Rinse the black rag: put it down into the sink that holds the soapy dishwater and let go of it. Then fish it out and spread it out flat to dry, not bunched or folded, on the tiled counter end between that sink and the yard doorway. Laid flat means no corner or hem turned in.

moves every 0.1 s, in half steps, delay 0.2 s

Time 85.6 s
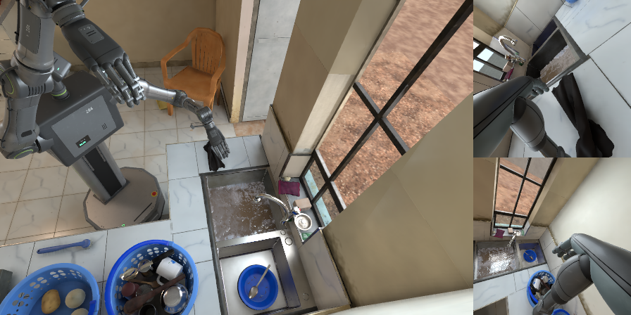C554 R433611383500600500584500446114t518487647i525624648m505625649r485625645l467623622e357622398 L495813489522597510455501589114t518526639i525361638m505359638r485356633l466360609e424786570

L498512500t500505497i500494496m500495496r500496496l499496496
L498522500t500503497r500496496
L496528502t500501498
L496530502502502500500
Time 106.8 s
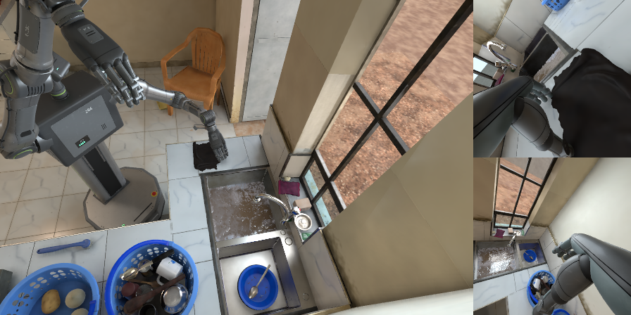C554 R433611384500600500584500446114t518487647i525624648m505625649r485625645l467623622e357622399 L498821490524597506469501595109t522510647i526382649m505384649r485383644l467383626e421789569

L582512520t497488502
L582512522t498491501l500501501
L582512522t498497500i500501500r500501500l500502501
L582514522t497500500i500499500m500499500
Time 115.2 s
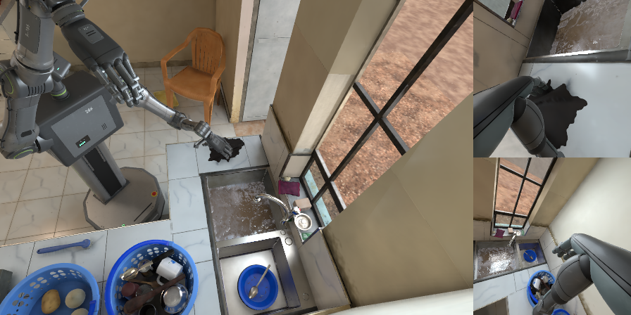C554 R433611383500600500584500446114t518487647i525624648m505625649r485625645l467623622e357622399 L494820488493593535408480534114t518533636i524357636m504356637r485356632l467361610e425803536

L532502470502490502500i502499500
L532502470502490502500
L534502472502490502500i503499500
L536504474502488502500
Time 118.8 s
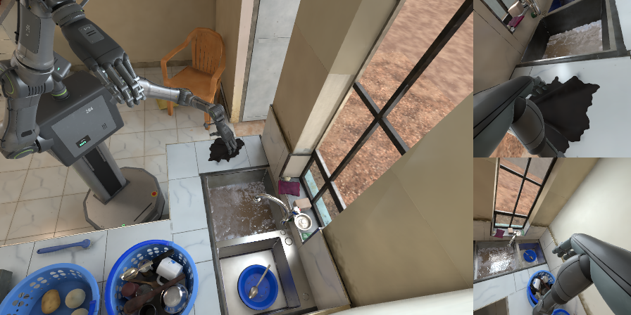C554 R433611383500600500584500446114t518487647i525624648m505625649r485625645l467623622e357622398 L500817501481597512424478561114t518533636i525357635m504356637r485356632l466361610e432780568

hold
hold
hold
hold
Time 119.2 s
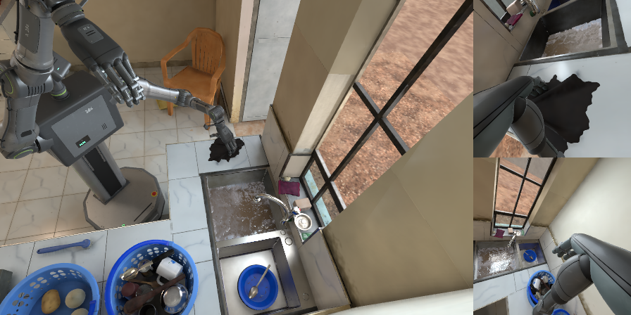C554 R433611383500600500584500446114t518487647i525624648m505625649r485625645l467623622e357622398 L500819501481598512424478561114t518533636i525357635m505356636r485356632l466361610e431782567

L496502500
L496504500
L496506500
Lm501499500
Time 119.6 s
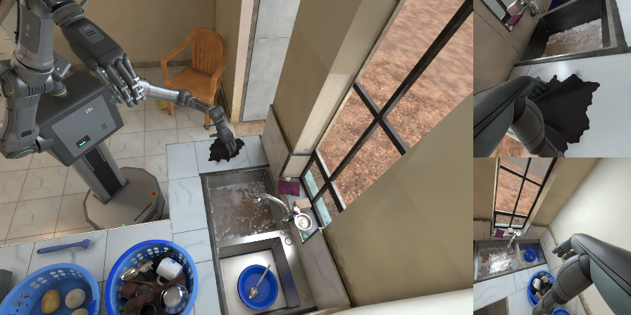C554 R433611383500600500584500446114t518487647i525624648m505625649r485625645l467623622e357622398 L500819501482598511424478561114t518533636i525357635m505356636r485356632l466361610e431782567

L496506502
hold
L498506500
L498506500
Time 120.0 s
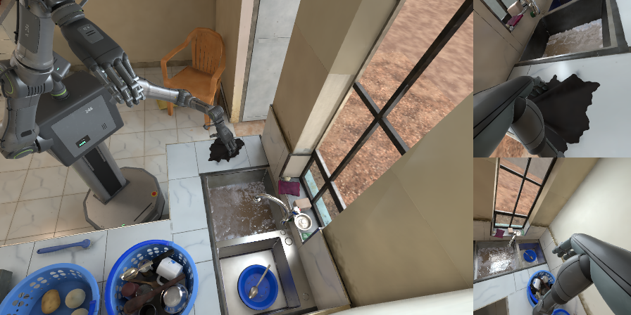C554 R433611383500600500584500446114t518487647i525624648m505625649r485625645l467623622e357622398 L500820501482598511424479561114t518533636i525357635m505356636r485356632l466361610e430782567

hold
hold
L498506498502498504500
L498506492502494504500
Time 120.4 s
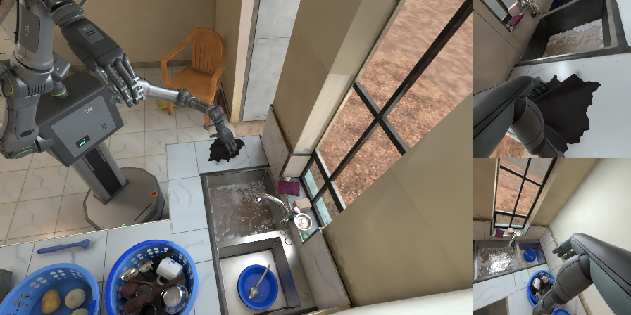C554 R433611383500600500584500446114t518487647i525624648m505625649r485625645l467623622e357622398 L500820501483598511424480561114t518533636i525357635m505357636r485356632l466361610e430782567

L500508486504490504500
L502508482504486504500
L504506480504484506500m500496500
L506508480504484506500m500494500
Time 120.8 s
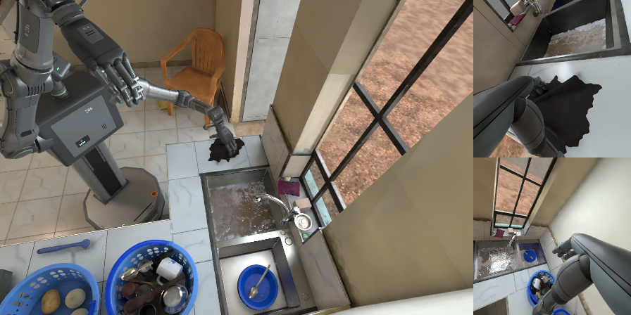C554 R433611383500600500584500446114t518487647i525624648m505625649r485625645l467623622e357622398 L501820499483598510421480558114t518533636i525357635m505359636r485356632l466361610e430783566

L508508478504484506500
L506508478504484506500m499493500
L506508480504484506500m499492500
L508508480504484506500
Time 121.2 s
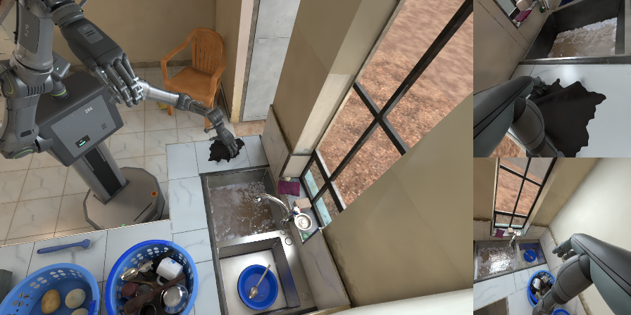C554 R433611383500600500584500446114t518487647i525624648m505625649r485625645l467623622e357622398 L502820496482598509416480551114t518533636i525357635m505359637r485356632l466361610e431786562

L508510480504484506500m500493499
L510510480504484506500
L510508480502484506500m500494499
L508508480502484508500
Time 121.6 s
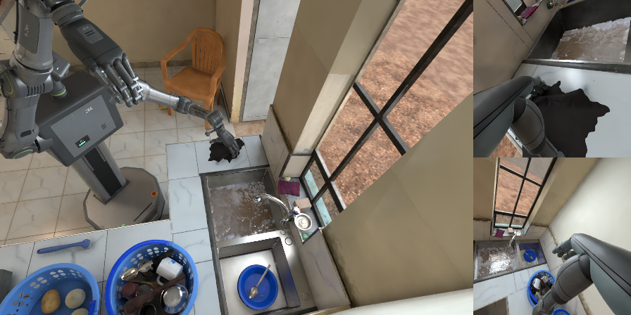C554 R433611383500600500584500446114t518487647i525624648m505625649r485625645l467623622e357622398 L504820492482598507412481543114t518533636i525357635m505356637r485356632l466361610e432788557

L508508480502484508500
L510508480502484508500
L512510482502484506500
L512510482504484506500
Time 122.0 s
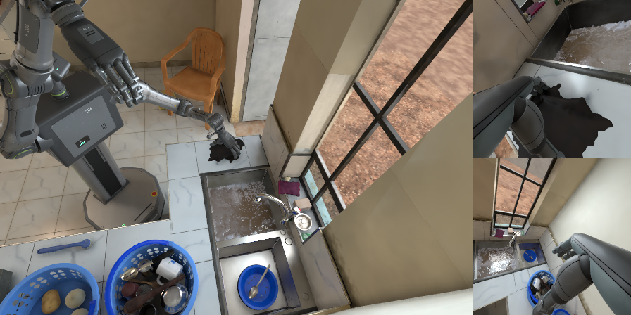C554 R433611383500600500584500446114t518487647i525624648m505625649r485625645l467623622e357622399 L505820489481598505408481534114t518533636i525357635m504355636r485356632l466361610e433790552

L512510482502484506500
L512508482502484508500m500496500
L512508482502484508500m501496500
L512510482502484508500m501496500
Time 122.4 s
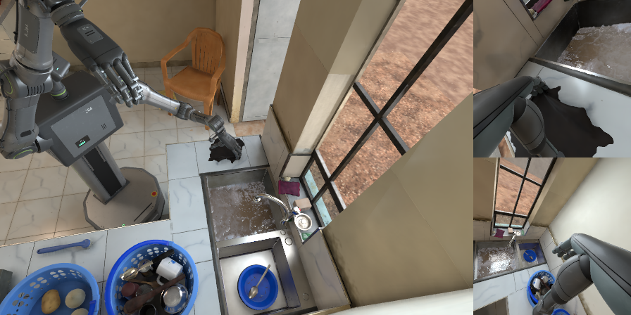C554 R433611383500600500584500446114t518487647i525624648m505625649r485625645l467623622e357622399 L508820486481598504405481526114t518533636i525357635m504355636r485356632l466361610e434791546

L512510484502484508500
L510510486502486508500
L508510488502490508500
hold
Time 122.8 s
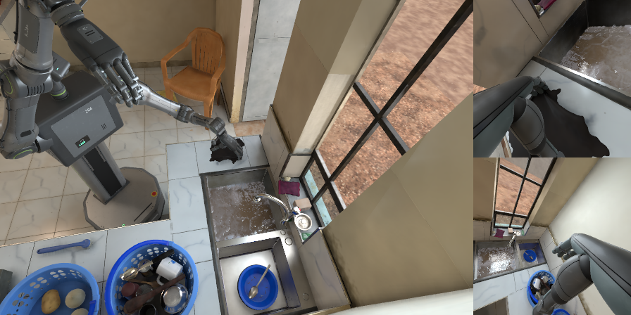C554 R433611383500600500584500446114t518487647i525624648m505625649r485625645l467623622e357622399 L510820483481598502403481516114t518533636i525357635m505357637r485356632l466361610e436792541

Lm501495499
hold
L498510500500500508500
Lm501494499
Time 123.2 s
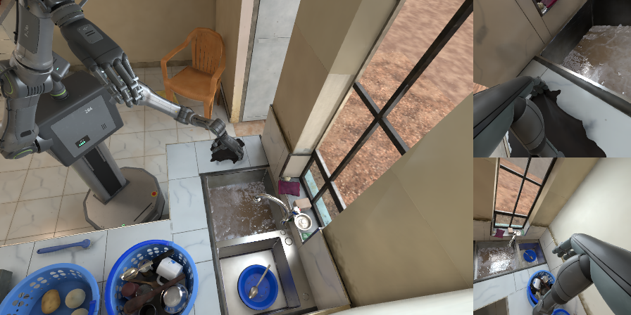C554 R433611383500600500584500446114t518487647i525624648m505625649r485625645l467623622e357622399 L511820482481598502403481513114t518533636i525357635m505357637r485356632l466361610e437793538

L498506500
L498490500
L500470500m501494499
L502444500
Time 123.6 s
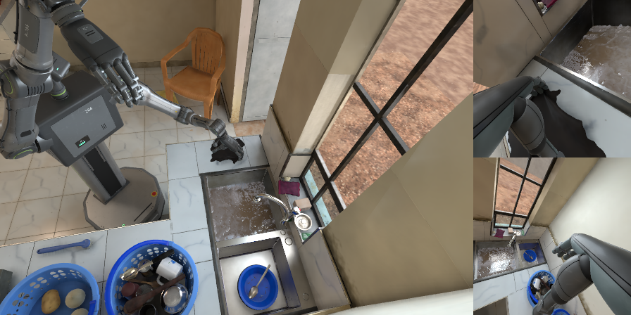C554 R433611383500600500584500446114t518487647i525624648m505625649r485625645l467623622e357622399 L511820482481598502403481513114t518533636i525357635m505357636r485356632l466361610e437793538

L504418500500502504500t500498501i500501501m500503502r500501501l500503502
L510412502500512500500t500494503i500505504m499510506r500505504l500506505
L522422504498522498500t500491505i500508506m499514508r500508506l500508507
L536444506498534496500t500489507i500510508m500514508r500510507l499507505
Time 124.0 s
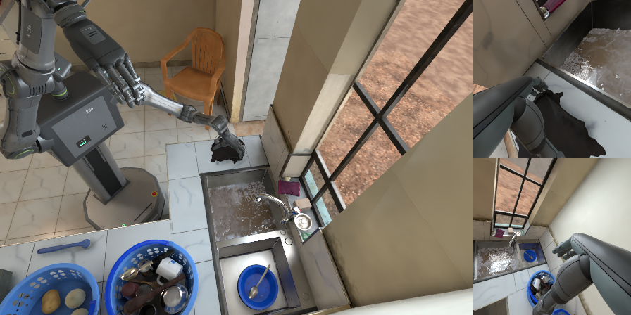C554 R434611383500600500584500446114t518487647i525624648m505625649r485625645l467623622e357622399 L512811482478598502403478513114t518532636i525357636m505354637r485356632l467364613e441789538

L546464508496540494500t500492505i500511507m500512507r500511507l499508505
L550478510496544492500i500511507m500511506r500511507l500508505
L550482510496544490500t500498501i500511505m500511503r500511505l500504503
L548482510496544490500t500496502i500506503m500506501r500505502l500502502
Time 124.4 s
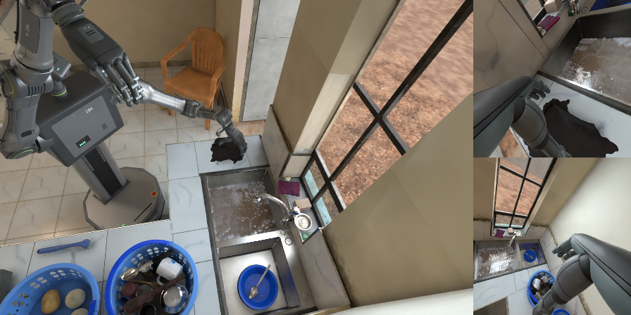C554 R433611383500600500584500446114t518487647i525624648m505625649r485625645l467623622e357622399 L518803483481598505407480532114t518520643i525369645m505371647r485369641l466375621e447780541

L548482510496544490500t500493504i500505502m500504500r500505500l500502501
L550482510496546490500t500490504i500503501m500502500r500503500l500502501
L550484510496546492500t500496501i500505501m500503500l500502501
L548486508496542492500t500487502i500510501m500505500
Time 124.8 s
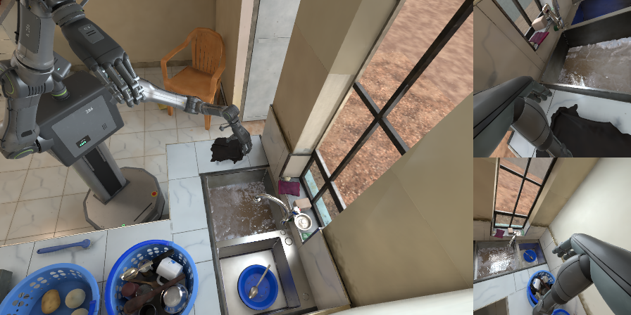C554 R433611383500600500584500446114t518487647i525624648m505625649r485625645l467623622e357622399 L527800485487599507418485556114t518515646i525378649m505379649r485378644l467379623e450774543

L542486508496538492500t500501500i500500499m500500501l500498499
L532488508496530492500t500499501i500497499m500499500l500499500
L522490506498522494500t500503500l500501500
Li500498500
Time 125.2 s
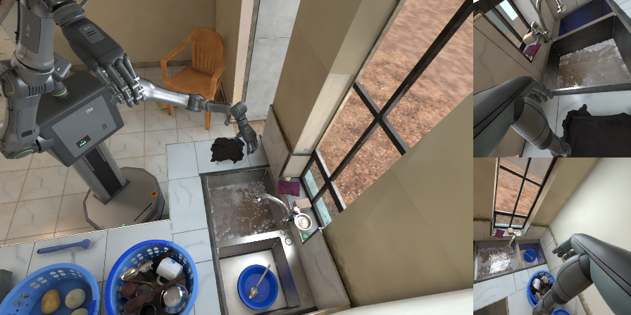C554 R433611383500600500584500446114t518487647i525624648m505625649r485625645l467623622e357622399 L536798486493599508434489574107t518508648i525384650m505382649r485379645l467379623e454768542

L504496500500506498500m500499500
hold
hold
hold
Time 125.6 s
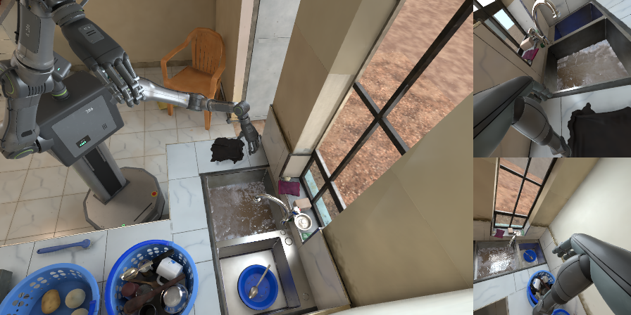C554 R433611383500600500584500446114t518487647i525624648m505625649r485625645l467623622e357622399 L538798487495600508440491579110t518508648i525380649m505381649r485379645l468384626e456766541

L486502502502506500500
L476508506502514500500
L460516510504522502500
L450522512506528502500
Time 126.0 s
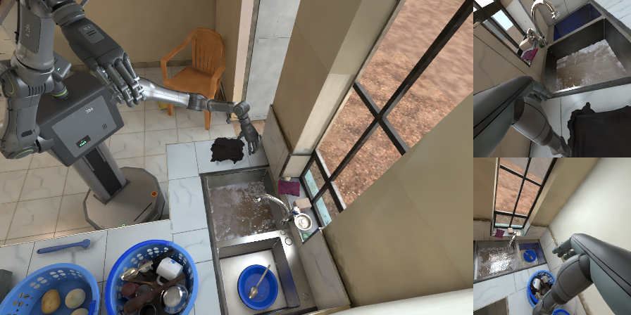C554 R433611383500600500584500446114t518487647i525624648m505625649r485625645l467623622e357622399 L538798487495600508441491580110t518508648i525380649m505380649r485379645l468385626e456766541

L444526512508532502500
L442528512508534502500
L446530512506532504500
L448532510506530504500
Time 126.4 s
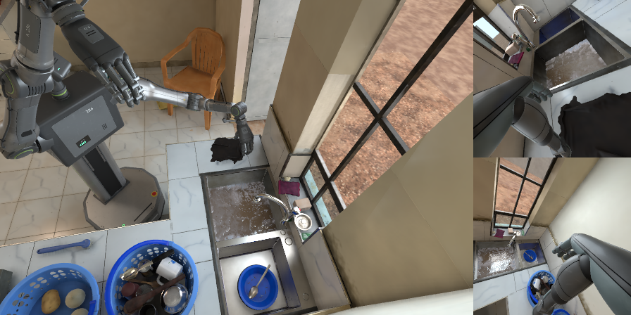C554 R433611383500600500584500446114t518487647i525624648m505625649r485625645l467623622e357622399 L530802489496599512455487588110t518508648i525380649m505380649r485379645l468385626e453769545

L458534508504524504500
L468538506504518502500
L480540504
L488540502502506500500
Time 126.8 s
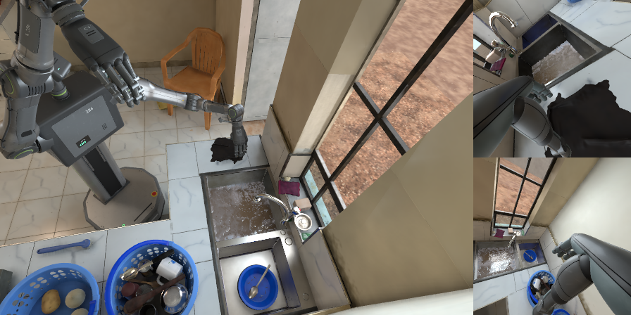C554 R433611383500600500584500446114t518487647i525624648m505625649r485625645l467623622e357622399 L522808491497599516470484594110t518508648i525380649m505380649r485379645l468385626e450772547

L492540502
L494534500
L496524500500500500500
hold
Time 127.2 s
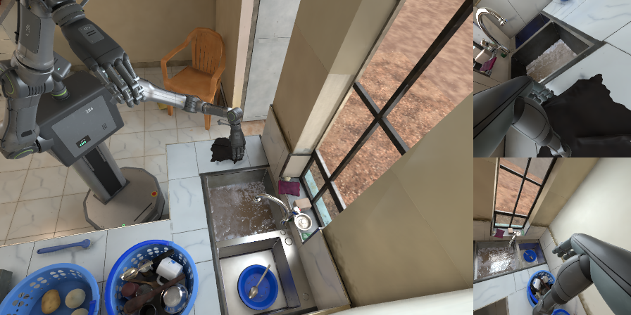C554 R433611383500600500584500446114t518487647i525624648m505625649r485625645l467623622e357622399 L521815492497598517474483595110t518508648i525380649m505380649r485379645l468385626e447776547

hold
hold
hold
L498498500
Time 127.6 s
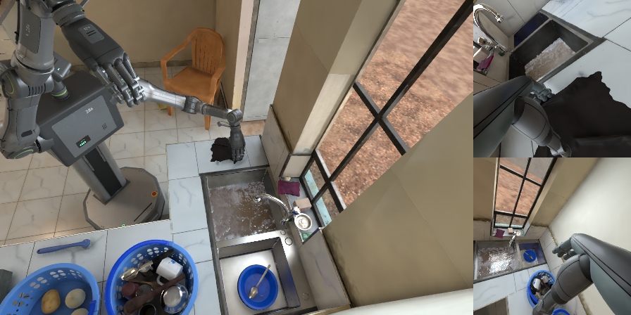C554 R433611383500600500584500446114t518487647i525624648m505625649r485625645l467623622e357622399 L520818492497598517474483595110t518508648i525380649m505380649r485379645l468385626e447777547

L498502500
L498506500
L496510500
L496510500
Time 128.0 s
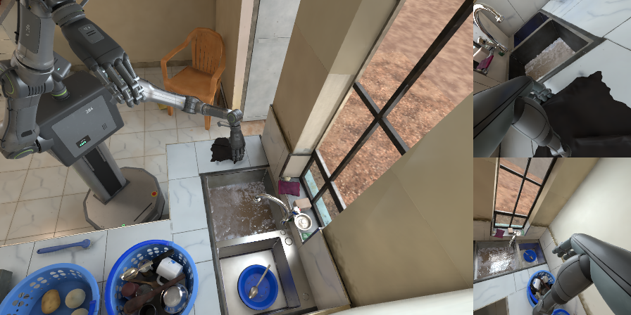C554 R433611383500600500584500446114t518487647i525624648m505625649r485625645l467623622e357622399 L521818492497598517474483595110t518508648i525380649m505380649r485379645l468385626e447777547

hold
hold
hold
L496506500502496502500m500498501
